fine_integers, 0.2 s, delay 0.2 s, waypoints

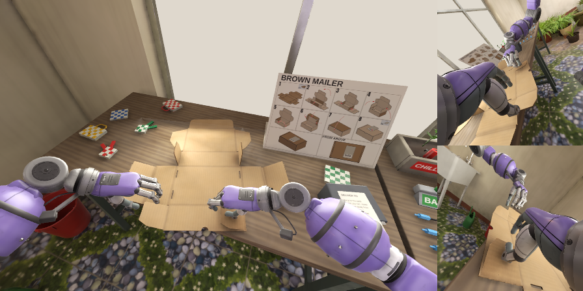R 390 -7 20, 9 45 -89, 17 87 46, 14, tips 18 27 106, 18 68 108, 6 44 74, -10 40 66. L 397 206 69, 5 -32 -95, -15 93 -33, 52, tips 15 -14 124, 21 -80 125, 4 -83 125, -12 -83 122. Base. Head -1 45. Camera 161 0 530, 71 -1 -70, -1 -100 0
38992,-677,2049,2863,29900,7311,1364,1799,2704,10564,1755,6778,10774,620,4357,7435,-1003,4041,6581,39737,20565,6905,-2486,30617,-5135,5232,1498,-1431,12421,2058,-7985,12524,384,-8341,12524,-1229,-8285,12178,0,0,0,-103,7834

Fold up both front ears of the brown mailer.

39047,-959,1426,2818,29893,7423,2254,1542,1864,10715,1750,6847,10820,620,4432,7393,-1006,4043,6568,39237,20570,3905,-2459,30206,-6871,5551,1526,-1151,12425,2063,-8174,12521,378,-8222,12517,-1233,-8262,12177,-27,-24,-4,-97,7834
